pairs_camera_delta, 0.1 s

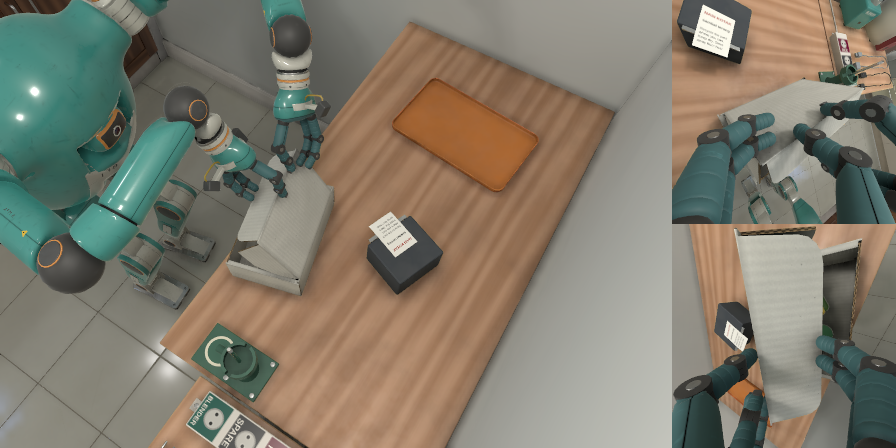R -135 -64 1027, 46 53 72, -82 -6 57, 62, tips 0 -37 145, 12 42 147, -12 43 147. L -75 -121 1037, 2 89 45, -69 34 -64, 19, tips 0 19 146, 12 -18 147, -12 -16 146. Base. Camera 1904, -1 -43 -90

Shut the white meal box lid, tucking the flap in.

R: position x=-1 y=+1 z=+3 rotation rx=+0.0 ry=-0.5 rz=-1.0 grip=-32 thumb thumb_x=+0 thumb_y=+9 thumb_z=-2 index index_x=+0 index_y=-11 index_z=-1 middle middle_x=+0 middle_y=-11 middle_z=-1 | L: position x=-1 y=+2 z=+2 rotation rx=+0.1 ry=-0.3 rz=+0.1 grip=-1 thumb thumb_x=+0 thumb_y=+0 thumb_z=+0 index index_x=+0 index_y=+0 index_z=+0 middle middle_x=+0 middle_y=+1 middle_z=+0 | base forward=+0 left=+0 turn_left=+0.0
